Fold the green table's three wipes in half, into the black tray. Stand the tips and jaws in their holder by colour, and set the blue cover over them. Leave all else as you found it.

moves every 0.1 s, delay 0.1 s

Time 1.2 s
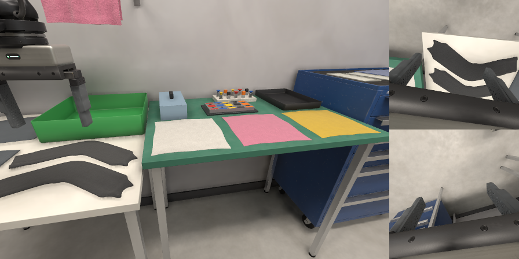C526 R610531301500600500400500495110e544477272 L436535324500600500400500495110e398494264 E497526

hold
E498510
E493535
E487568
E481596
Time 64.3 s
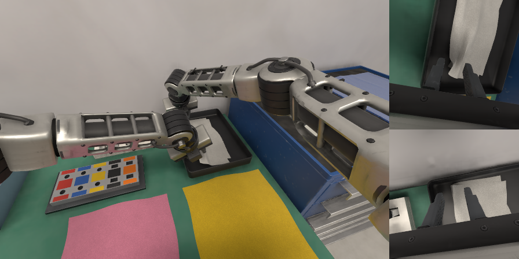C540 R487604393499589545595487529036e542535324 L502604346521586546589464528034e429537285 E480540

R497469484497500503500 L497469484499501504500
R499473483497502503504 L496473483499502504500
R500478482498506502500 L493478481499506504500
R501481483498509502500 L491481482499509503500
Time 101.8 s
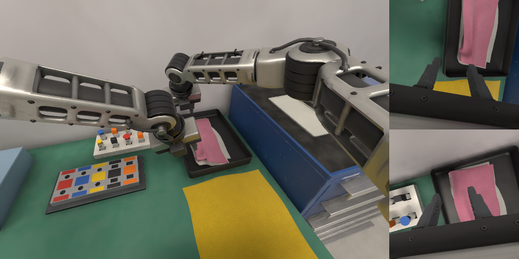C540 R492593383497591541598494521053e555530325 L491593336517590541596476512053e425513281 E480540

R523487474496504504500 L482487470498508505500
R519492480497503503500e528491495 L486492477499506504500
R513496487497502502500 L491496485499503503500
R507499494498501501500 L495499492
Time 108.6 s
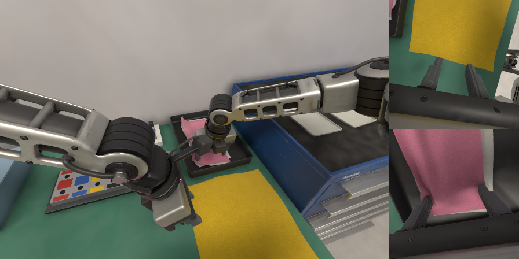C540 R513615352493598520596501529086e581536319 L499592294536593511530499405041e416510276 E480540

R502502500500500499505
R503502501
hold
hold
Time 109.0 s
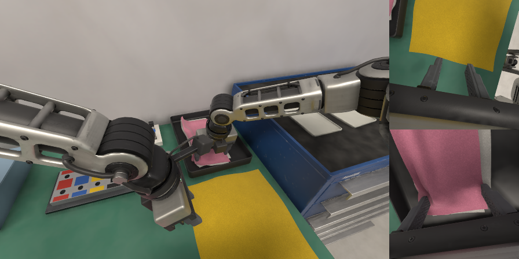C540 R514615352494598520596500529092e581536319 L499592294536593511530500405041e416510276 E480540

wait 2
R502498500
R502492500
R500482501
R500474501500500500497
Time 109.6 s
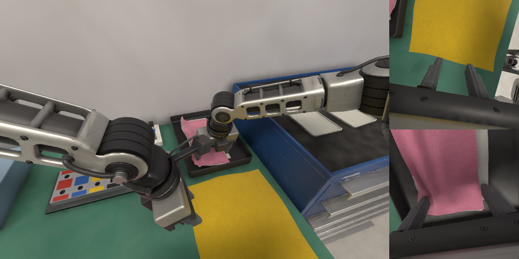C540 R514612352494598520596500529091e582535318 L499592294536593511530499405041e416510276 E480540

R500475500501503500500
R501481499501507500495
R503486498502511500500e501490499
R506489496502513500496 L500501500
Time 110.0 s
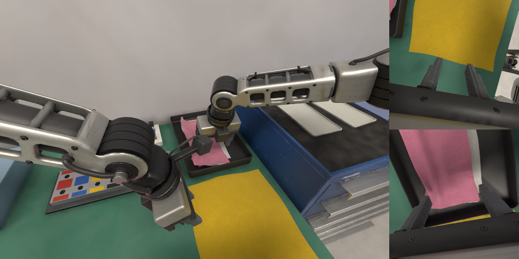C540 R515602351496597522598500520085e584530318 L499592294536593511530499405041e416510276 E480540

R508490495502514500500 L500501499
R510491493503514500496
R511492491503514499500
R513493490502514499496 L500501499
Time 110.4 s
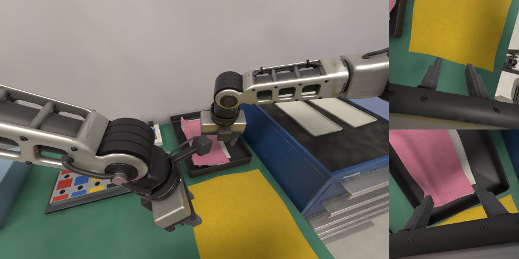C540 R519598348501596526600499498077e586528316 L499592294536593511530499405041e416510276 E480540

R514494490502514500500
R514495489502513500497 L501502500
R514496488502513500500
R514497487503514499496 L500501500
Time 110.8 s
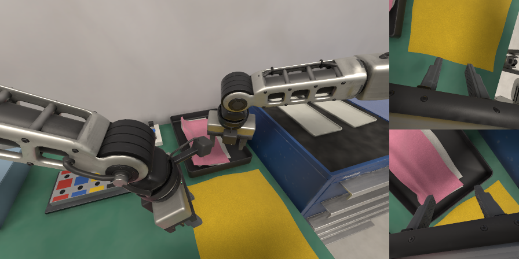C540 R525596343507596529597500478070e591528314 L500592294536593511530499405041e416510276 E480540

R514498487503514499500 L500501499
R514499488502514500500 L500502499
R514500488501514500500 L500502500500500501500
R513500487501514499496 L500501500500500502500
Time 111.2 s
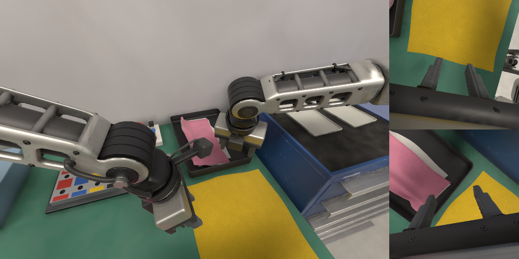C540 R531595338513595530591500460066e593528312 L500593293536593511530499405041e416510276 E480540

R513500487500514499500 L500501500
R514501486500514499500 L500501501500500501500
R514502485501514499500 L501502501
R514502485501514499496e503497497 L501502500499500502503
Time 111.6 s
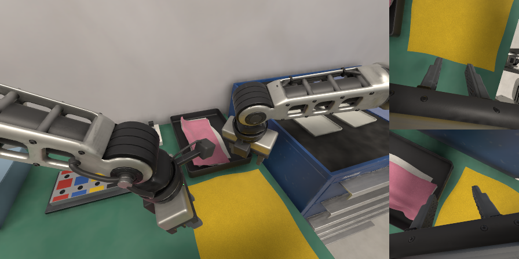C540 R537596332521594527579500439062e596529310 L500594294534593511530500405041e418510277 E480540

R514501485500514499500e506497496 L502502500
R514501484500514499500 L502503500500500501500
R515503482500514499500 L502503500500500501500
R515503482501514499495 L502503501500500502500
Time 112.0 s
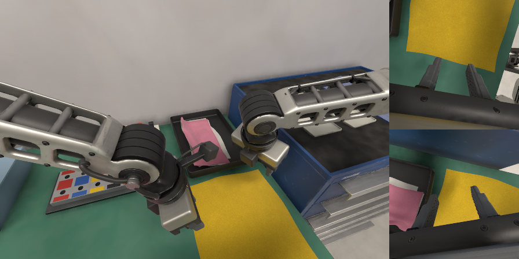C540 R544597324528593523564500423058e599530308 L501595294532594510530500405044e420510278 E480540

R514503482501514499500 L503504501
R514503482501514499500 L503505501499500502500
R514505482500514499500 L504507501498500504500
R514508481500514500497 L506510501498500507500
